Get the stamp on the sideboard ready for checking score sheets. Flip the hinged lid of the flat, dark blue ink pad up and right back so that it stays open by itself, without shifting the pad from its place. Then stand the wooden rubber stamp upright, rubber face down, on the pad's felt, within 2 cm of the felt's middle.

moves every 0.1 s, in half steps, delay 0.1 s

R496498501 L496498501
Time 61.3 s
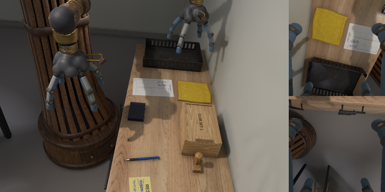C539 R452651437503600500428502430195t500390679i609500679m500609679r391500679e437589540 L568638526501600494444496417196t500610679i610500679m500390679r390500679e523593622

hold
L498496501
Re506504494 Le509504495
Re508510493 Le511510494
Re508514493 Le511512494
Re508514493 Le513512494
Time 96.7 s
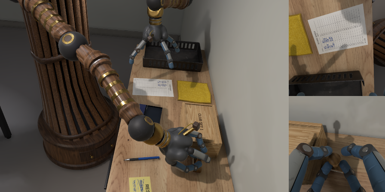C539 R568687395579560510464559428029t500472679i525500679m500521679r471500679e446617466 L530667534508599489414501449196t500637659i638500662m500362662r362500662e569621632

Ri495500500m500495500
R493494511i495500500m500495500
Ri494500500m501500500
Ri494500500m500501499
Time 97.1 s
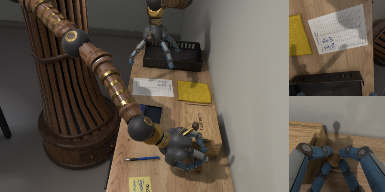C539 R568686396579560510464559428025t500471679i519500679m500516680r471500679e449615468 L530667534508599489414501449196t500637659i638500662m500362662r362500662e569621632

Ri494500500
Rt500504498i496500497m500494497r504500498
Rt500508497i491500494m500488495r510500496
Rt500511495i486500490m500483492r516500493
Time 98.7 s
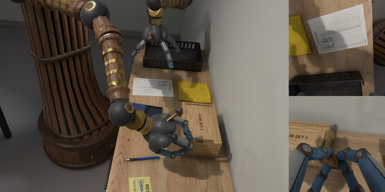C539 R550671399580560509464559428018t500474678i514500677m501512677r471500678e467588488 L530667534508599489414501449196t500637659i638500662m500362662r362500662e569621632

R423484562501500502500e526456557
R425488574e524454562
R428492584i489500493m495485491r519499490e522460562
R432494589e519466561
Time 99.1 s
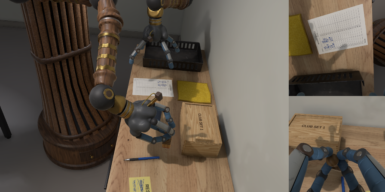C539 R534668413580560508463559428018t500474678i513500677m501512677r471500678e473576503 L530667534508599489414501449196t500637659i638500662m500362662r362500662e569621632

R439498591503500501500i490500494e517472560
R444502595e515476560
R449506598e514480563
R454506599e510478564
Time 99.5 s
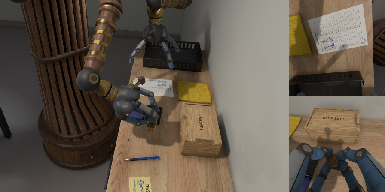C539 R521668434580560507462559429018t500474678i513500677m501512677r471499678e476569518 L530667534508599489414501449196t500637659i638500662m500362662r362500662e569621632

R456512600501500502500t500511494i490499495m494485491r520499490e508482565
R461516601e513504574
R466518592e517532579
R474522577502500499500e513532567
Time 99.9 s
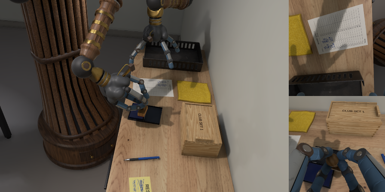C539 R513671455580560506461559429018t500474678i514500677m501512677r471499678e479569535 L530667534508599489414501449196t500637659i638500662m500362662r362500662e569621632

R482524556i491499495
R486522536t500510495i493499496m494487492r518499491
R491516518t500509496i494500497m494488493r516499492
R496506508t500508497i496500498m494490495r515498493
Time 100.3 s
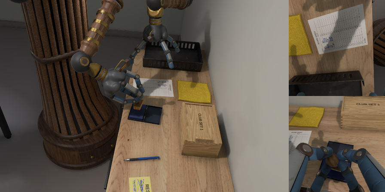C539 R509676466580560506461559429018t500474678i514500677m501512677r471499678e480572541 L530667534508599489414501449196t500637659i638500662m500362662r362500662e569621632

Rt500508496m494490494r516498492
hold
hold
hold
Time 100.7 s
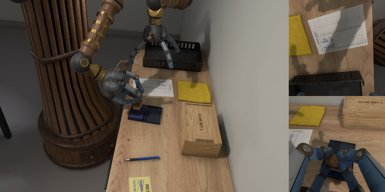C539 R509676467580560507461559429019t500473678i514500678m501512677r471499678e480572541 L530667534508599489414501449196t500637659i638500662m500362662r362500662e569621632

R497498499
hold
hold
R498510494506500498500
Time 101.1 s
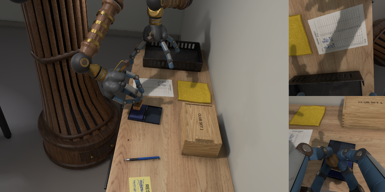C539 R509676467580560507461559429019t500473678i514500678m501512677r471499678e480572541 L530667534508599489414501449196t500637659i638500662m500362662r362500662e569621632

R497522490510500499500
R495526491512500498500
R496520495510500499500
R496512499
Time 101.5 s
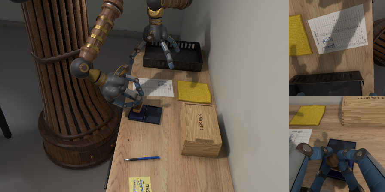C539 R509681465580559511462565434019t500473678i514500678m501512677r471499678e480576534 L530667534508599489414501449196t500637659i638500662m500362662r362500662e569621632

R496506501
Rt500509496r517499492
R498500501
hold
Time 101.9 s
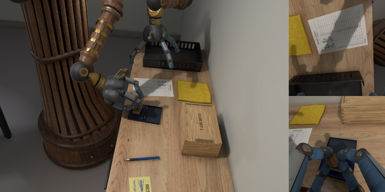C539 R509682465580558512462565435019t500473678i514500678m501512677r471499678e480577534 L530667534508599489414501449196t500637659i638500662m500362662r362500662e569621632

hold
Rt500507497i497499498m496493496r513499494
Rt500502499i499500499m498498499r505500498
Rt500499500i501500500m500501500r499500500
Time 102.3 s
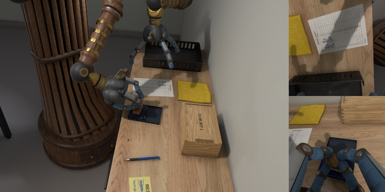C539 R509683465580559512462565435019t500473678i514500678m501512678r471499679e480577534 L530667534508599489414501449196t500637659i638500662m500362662r362500662e569621632

Rt500499500i501500500m500501500r499500500
Rt500498500i502500500m500502500r498500500
Rt500498500i503500500m499502500
Rt500494500i508500500m499508500r495500499
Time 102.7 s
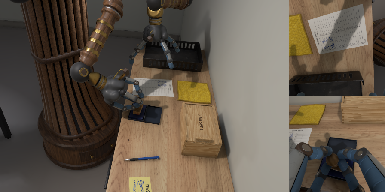C539 R509683465580559512462565435023t500471679i516500678m501514678r468499679e480577534 L530667534508599489414501449196t500637659i638500662m500362662r362500662e569621632

Rt500489500i519500501m499519500r490500500
Rt500489500i520500501m500522501r489501500
Rt500494500i516500501m500518501r493501500
Rt500499500r498501500
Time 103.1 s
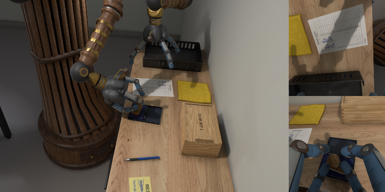C539 R509683465580559512462565435052t500460679i533500678m500532678r459499679e480577534 L530667534508599489414501449196t500637659i638500662m500362662r362500662e569621632

Rt500502500r502500500
Rr503500500
Rt500501500
hold
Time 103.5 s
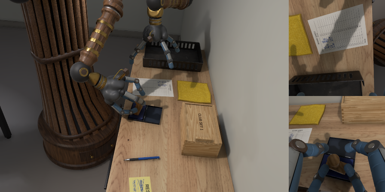C539 R509683465580559512462565435057t500461679i538500679m500538679r460500679e480577534 L530667534508599489414501449196t500637659i638500662m500362662r362500662e569621632

R497498503
R495498504
R492494502
R486488502
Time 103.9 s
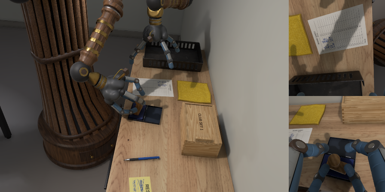C539 R509682466580559512462565435057t500461679i538500679m500539679r461500679e480577535 L530667534508599489414501449196t500637659i638500662m500362662r362500662e569621632

R475478500e497484490
R463464495
R455446491
R453432490
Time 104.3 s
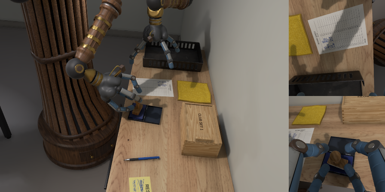C539 R503676465580559512462565435057t500461679i538500679m500539679r461500679e479572533 L530667534508599489414501449196t500637659i638500662m500362662r362500662e569621632

R460420492
R467418494e487446498
R477428495e487452500
R484444497e487462500
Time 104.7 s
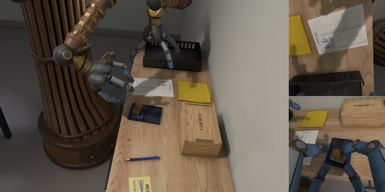C539 R495660463580559511462565435058t500461679i538500679m500539679r461500679e477561534 L530667534508599489414501449196t500637659i638500662m500362662r362500662e569621632

R491470499e493482498
R496488499
hold
hold
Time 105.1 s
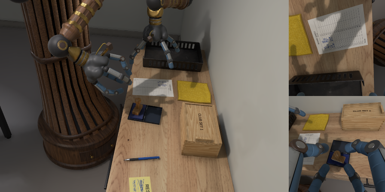C539 R494654463580559512462565435058t500461679i538500679m500539679r461500679e476558534 L530667534508599489414501449196t500637659i638500662m500362662r362500662e569621632

hold
hold
hold
hold
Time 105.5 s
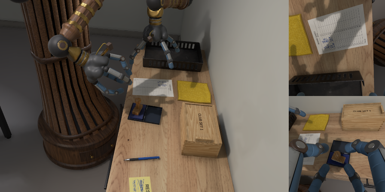C539 R494654463580559512462565435058t500461679i538500679m500539679r461500679e476558534 L530667534508599489414501449196t500637659i638500662m500362662r362500662e569621632

hold
hold
hold
hold
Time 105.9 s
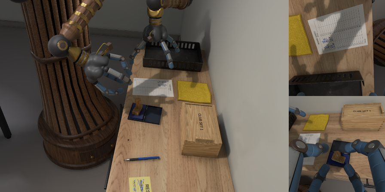C539 R494654463580559512462565435058t500461679i538500679m500539679r461500679e476558534 L530667534508599489414501449196t500637659i638500662m500362662r362500662e569621632

hold
hold
hold
hold
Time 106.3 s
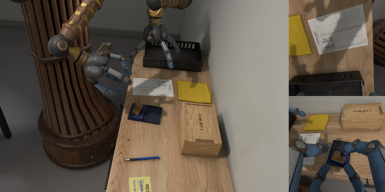C539 R494654463580559512462565435058t500461679i538500679m500539679r461500679e476558534 L530667534508599489414501449196t500637659i638500662m500362662r362500662e569621632

hold
hold
hold
hold
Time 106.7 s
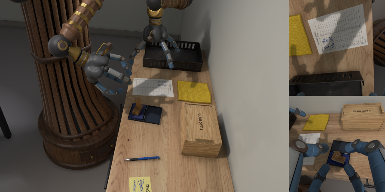C539 R494654463580559512462565435058t500461679i538500679m500539679r461500679e476558534 L530667534508599489414501449196t500637659i638500662m500362662r362500662e569621632

done
